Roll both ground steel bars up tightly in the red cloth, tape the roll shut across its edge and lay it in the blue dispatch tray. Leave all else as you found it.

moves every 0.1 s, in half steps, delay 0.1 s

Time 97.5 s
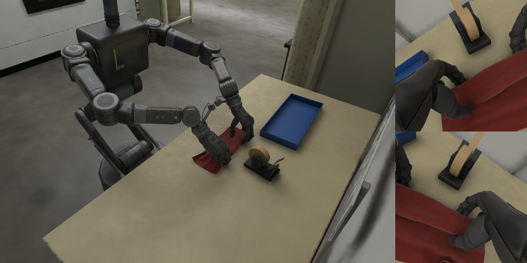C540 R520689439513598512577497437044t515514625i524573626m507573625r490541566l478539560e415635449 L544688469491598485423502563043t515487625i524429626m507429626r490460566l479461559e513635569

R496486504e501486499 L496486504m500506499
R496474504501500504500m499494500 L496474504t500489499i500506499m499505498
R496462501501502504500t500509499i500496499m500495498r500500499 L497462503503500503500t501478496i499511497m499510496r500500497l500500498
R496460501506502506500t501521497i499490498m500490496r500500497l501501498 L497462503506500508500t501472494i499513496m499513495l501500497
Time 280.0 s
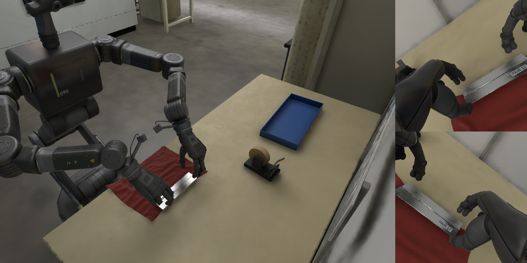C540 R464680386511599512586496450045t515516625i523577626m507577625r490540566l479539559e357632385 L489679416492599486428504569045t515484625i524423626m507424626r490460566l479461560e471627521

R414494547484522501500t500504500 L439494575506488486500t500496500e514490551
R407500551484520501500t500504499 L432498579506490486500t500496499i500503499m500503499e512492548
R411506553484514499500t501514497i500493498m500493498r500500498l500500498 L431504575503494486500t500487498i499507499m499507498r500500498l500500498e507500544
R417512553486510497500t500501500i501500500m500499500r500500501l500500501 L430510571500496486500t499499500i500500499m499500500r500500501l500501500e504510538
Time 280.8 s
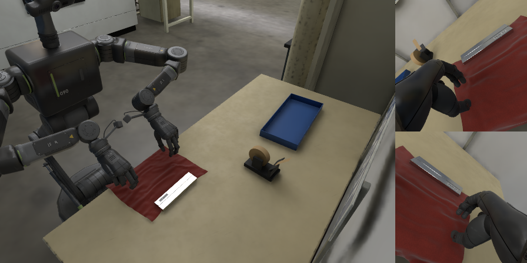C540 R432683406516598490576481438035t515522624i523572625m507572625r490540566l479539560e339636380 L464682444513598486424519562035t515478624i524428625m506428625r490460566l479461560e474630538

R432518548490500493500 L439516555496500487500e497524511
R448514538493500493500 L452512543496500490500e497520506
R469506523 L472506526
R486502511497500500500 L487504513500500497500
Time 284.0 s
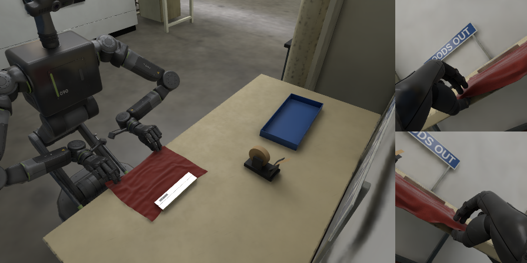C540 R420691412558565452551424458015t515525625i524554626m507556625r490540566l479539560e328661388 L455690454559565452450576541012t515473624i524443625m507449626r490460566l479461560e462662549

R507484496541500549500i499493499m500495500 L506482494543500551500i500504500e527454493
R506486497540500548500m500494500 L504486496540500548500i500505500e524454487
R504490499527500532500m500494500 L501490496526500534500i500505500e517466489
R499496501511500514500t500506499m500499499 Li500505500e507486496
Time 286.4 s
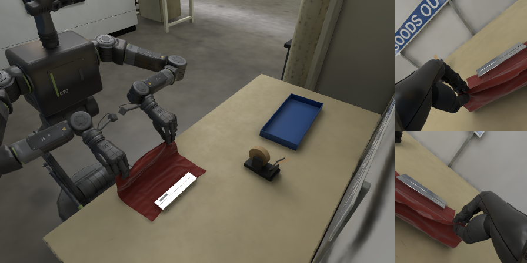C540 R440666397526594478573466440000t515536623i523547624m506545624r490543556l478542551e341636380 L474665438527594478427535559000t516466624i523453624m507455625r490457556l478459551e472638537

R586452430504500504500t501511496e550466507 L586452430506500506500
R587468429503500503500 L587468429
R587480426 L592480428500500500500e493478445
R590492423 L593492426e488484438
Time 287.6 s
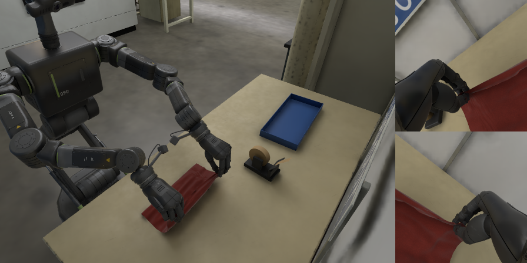C540 R484675360524595481573470439000t515536623i523546624m506545624r490543556l478542551e375634397 L519674402523595481426530560000t516466624i523453624m507455625r490457556l478459551e461634501

R510572490 L513570493
R510556490 L513554493
R510536490 L511536491
R506516494 L507516496
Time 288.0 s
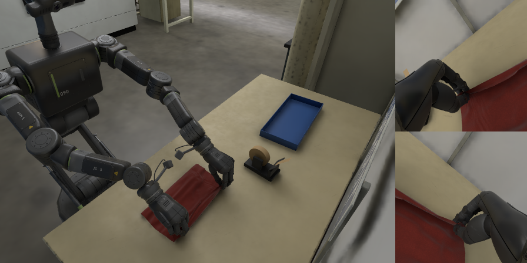C540 R487687357524595481573469439000t516536623i523546624m506545624r490543556l478542551e382638404 L522686400524595481426531560000t516465624i523453624m507455625r490457556l478459551e455637493

hold
hold
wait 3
R496496501
R494496503 L496496507
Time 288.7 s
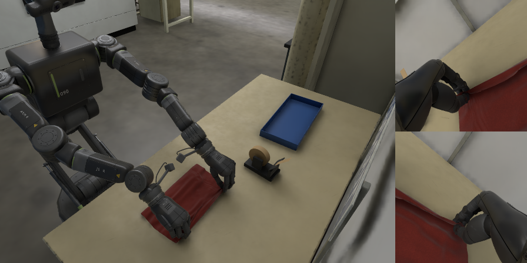C540 R487688357524595481573469439000t516536623i523546624m506545624r490543556l478542551e383638406 L522687400524595481426531560000t516465624i523453624m507455625r490457556l478459551e453637492

R494494503
R494496503 L496498507
hold
hold
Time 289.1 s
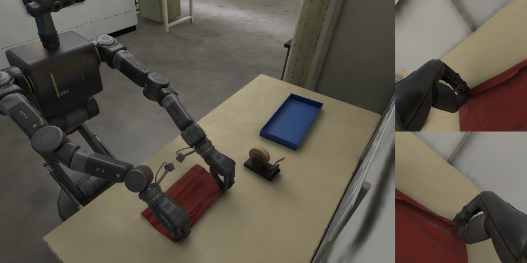C540 R487687357524595481573469439000t516536623i523546624m506545624r490543556l478542551e382638405 L522687400524595481426531560000t516465624i523453624m506455625r490457556l478459551e454638493

hold
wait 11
R497496500496500496500t501511497i498494498m500497499 L497496503496500496500t500489497m499504497
R497498500491500492500t500504498i500502500m500505500r500499502l501499502 L499496501491500492500t500495498i500497501m500496499r500502502l500501501
R497498500489500486500t500494501i501515502m500517502r500499503l501499503 L500498503490500487500t499505500i501486502m500483501r500504505l500501503
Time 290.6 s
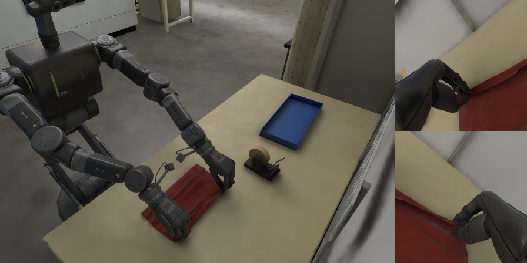C540 R487687357526594479573467440000t516535624i523546624m506545624r490543556l478542551e381639404 L522687400526594479427533560000t516465624i523452624m506455625r490457556l478459551e455639495

R500498500487500484500t499489501i501518501m500522502r500499506l501498507e487510490 L500496500487500484500t498511501i502479502m500476502r500501506l500501505
R507494496487500484500i500519500m500518501r500499505 L506494494486500483500i500484501m500481501r500501505l501501504
R511494491487500484500i500512499l500499504 L510494490487500484500i499491499
R516496487487500484500t500496500i500506500r500500502 L516494487487500484500m500498499r500500502l500500502
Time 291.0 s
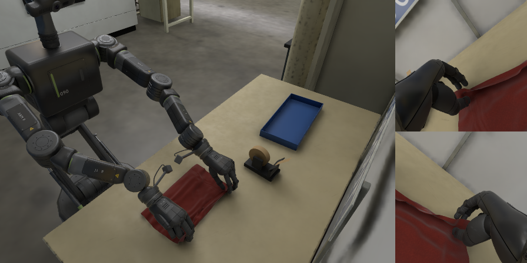C540 R488687355535589471569455443025t515526624i524566625m506567625r490541562l479540558e379641403 L524686399535589471431545556027t515474624i524433627m507431626r490460563l478460556e455642496

R517496486487500484500t500497500r500500502l500500502 L515494484487500484500r500500502l500500502
R518494487489500486500t500497500r500500502 L517492486487500484500r500500502
R513492490490500487500t500495500i500502500m500502500 L511492489490502487500t500502500i500498500m500498500r500500502l500500502
R503482500t500489500i500508500m500508500r500499501 L501482499t500507500i500492500m500493500
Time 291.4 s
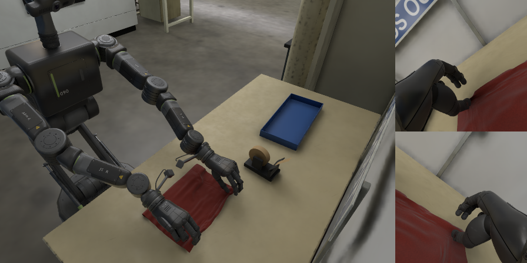C540 R493686352543583464564444447031t515524624i524569625m506569625r490541565l479539560e384642410 L528685395544582464436557552030t515476625i523431625m507431625r490460565l478460558e449642489

R490472507t501483500i500513500m500513500r500499501 L490470510497500497500t500513500i500487500m500488500l501500501
R479462518503498500500t500485500i500512500m500512500 L477460520500500503500t500512500i500488500m500488500
R466460537510496507500t500494500 L458462528506504511500e557490573
R454466553518492515500t500501500 L439468536511508523500
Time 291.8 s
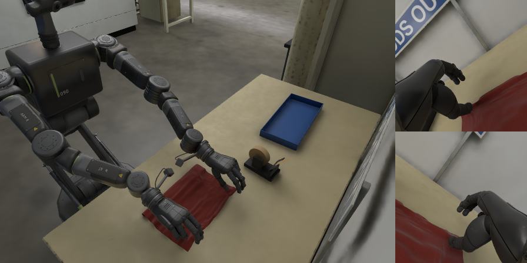C540 R491681354545582464563443448061t515507624i524582626m506583625r490540566l479539560e376642400 L526680397544582463437558552055t514488625i523418625m507418625r490460566l479460559e458642501

R447482565528488523500 L424484540519512532500
R442498572534486528500 L417498541521514541500
R442504575537484531500e466470466 L415504540523516542500
R442504575537484531500e473470473 L415504540521514541500
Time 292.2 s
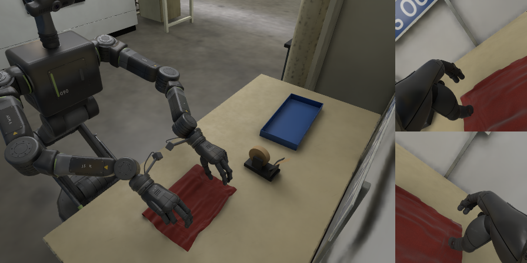C540 R480679367533593484574463444060t515509624i524584625m506584625r490540566l479539560e365637391 L511678405522593471431536562058t514490625i524416625m507416625r490460566l479460559e466638513

R444504574537484531500e477476480 L415502540521514541500
R449504568533486527500e486486489 L422502536519514538500
R461502554527490521500 L442500527516512530500
R476500535517494514500 L460500517511508520500
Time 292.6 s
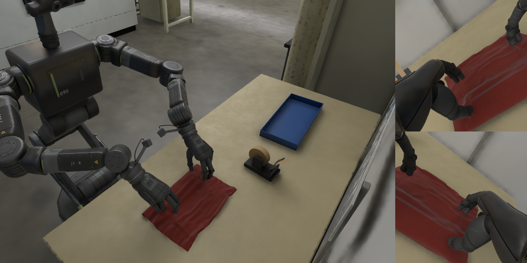C540 R469680382515598508584491447060t515509624i524584625m506584625r490540566l479539560e361633387 L494680413495598483431509572058t514490625i524416625m507416625r490460566l479460559e468635517

R489500517
R496498507503498503500 L494498503501500504500
hold
hold
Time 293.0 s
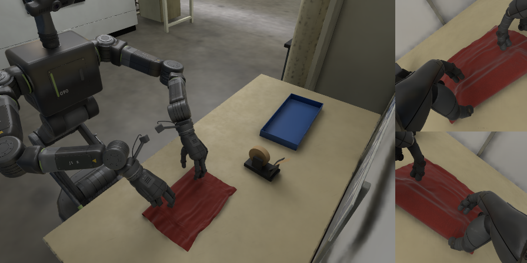C540 R467680385511598514585498448060t515509624i524584625m506584625r490540566l479539560e361633387 L491680414489598487432502574058t514490625i524416625m507416625r490460566l479460559e468635517

hold
hold
R501498501 L500498500
R503498500 L501498499
hold
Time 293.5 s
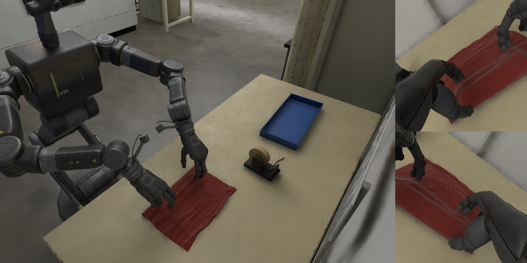C540 R467680385510598514586498448060t515509624i524584625m506584625r490540566l479539560e361633387 L491680414489598487432502573058t514490625i524416625m507416625r490460566l479460559e468635517

hold
hold
R499510501t500503500i500498500m500498500 L496510501t501498500i500502500m500502500
R499524501t500506500l500500499 L497524503i500503500m500503500
R497534503t500503500m500498500 L497536503t501494500i500502500m500502500
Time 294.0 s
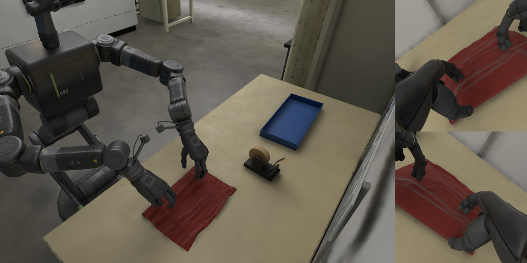C540 R467682385511598514585498448057t515511624i524583625m506583625r490540566l479539560e362634388 L491681414489598487432502573056t515489624i523417625m507417625r490460566l479460559e468636517

R497534503t500507500i499496500m500496500 L499536501t500498500i500502500m500502500
R497528503t501519497i499490499m500490498r500500498l500500498 L497532500t500496500i500505500m500505500
R499524501t500503500i500496500m500496500r500500501l500500501 L499524501t499496500
R499514501i500495500m500496500r500500501 L497514503i500505500m500505500
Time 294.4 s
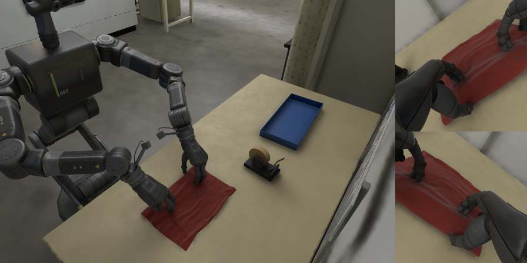C540 R467688385511598514585498448043t516519624i523578625m506577624r490540565l478539558e362637389 L491688414488598487432502573048t515485625i523422625m507422625r490460566l479460559e467640517

Rt499498501i501500500m500496501 Lt500496500i500505500m500505500
Rt499499500 L499506501t500496500i500505500m500505500
Ri500501500m500496500 Lt500495500i500505500m500505500
Rm500495500 Lt500499500i500506500m500505500
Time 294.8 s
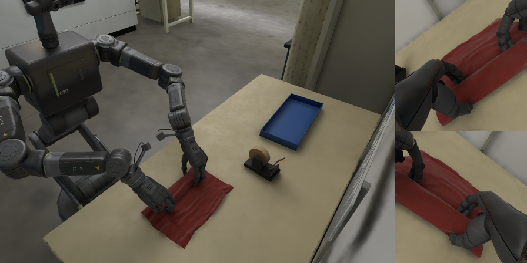C540 R467689385511598513585497448045t516516624i524578625m506575625r490540566l478539560e362638389 L491689414489598486432502573044t515484625i524425626m507426625r490460566l479460559e467640517

Li500506500
Rm500495500 Li500507499m500505500
Lt499498499i500508499m499505500
Rt500501500m500495500 Lt499498499i500503499m499505500
Lt499498500m500505500
Rt500501500 Lm500505500
Rm500495500 Li500501500
Lm500506500
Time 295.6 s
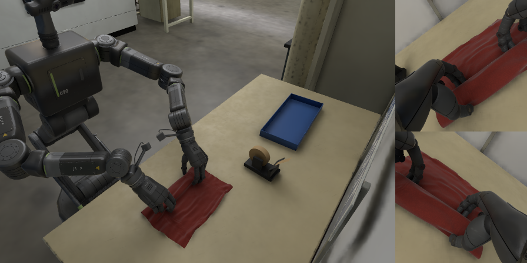C540 R468689385511598513585497448046t516514624i524579625m507573625r490540566l478539560e362638389 L491688413489598486432503573044t515488625i524428626m507431626r490460566l479460559e467640517

Rt500514498i499493499m499493498r500500499l501500499
Rt502529494i499486498m499487496r500500497l501500497 Lt500495500i499502500m499503499
R496500501t503540488i498481496m499480493 L496502504t501480497i499509498m499509496r500500498l500500499
R496490501r500500497l501500497 L496490504t502465492i498516496m499516494r500500497l500500497
R496480501t503540487i499482496r500500497 L497478503t503458488i498520494m499520492r500500497
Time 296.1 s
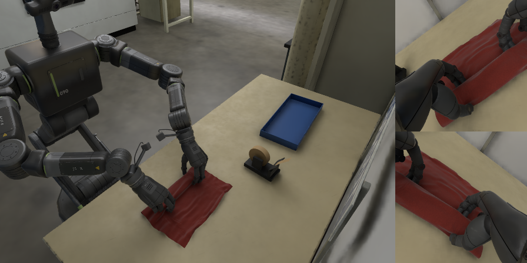C540 R467689385511599514586498448043t515517624i523575625m506573625r490540563l479540557e362638389 L491689414489598487432502573042t516486625i524429625m506431625r490460564l479460558e467640517

R499468501i499481496m499479493r500500497l500500498 L499466501t502462489i498518495m499519493r500500497l501500498e507478499
R499466501t503542486i499480495m499478492r500500497l500500498 L497466503t503460488i498520494m499521492r500500497l501499498
Rr500500497l500500498 L497476503t503457487i498521494m499522492r500500497l501499498
Rt503543485i498480495m499477492l500501498e503490500 L497488503t503457486i498522494m499523491r500500497l500500498
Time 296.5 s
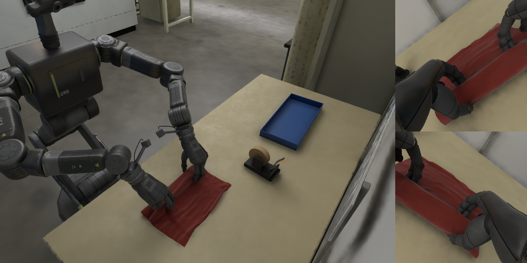C540 R467685385510599514585498448042t516516625i524574625m506572625r491540559l479540554e361636388 L491684414489598487432502573041t516487625i524430625m507431626r490460561l479460555e468637517

R499492501i498480495r500501498l500501498 Lt503456486m499523491r500500497l500500498
Rl500501498 Lt503455485i497522493m499524490l500500498
Ri498480495r499501498 Lt503454485i497523493m498524490r500499498l500499498
Rt504544485i498479495r499501499l500501499
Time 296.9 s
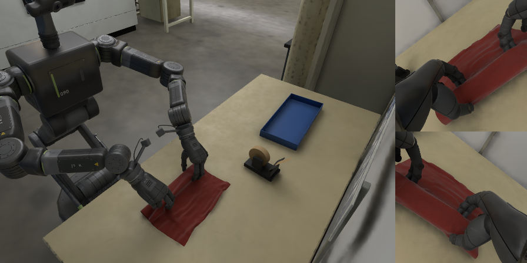C540 R467684385510599514585498448042t515515625i523574625m506571626r490541557l478541552e361635387 L491684414489598487432502573040t516487625i524431626m508432626r490459558l479459552e468636517

Rm499477492l500501499 L497494503m497524490l500499499
Rt504545484m500477491r500502499 Li497523493m498524490r499499499l500499499
Rm500477491 Lt503453484i497523492
Ri499479494 Li497524492r500499499
Rt503546484 Lm499524489r500498499
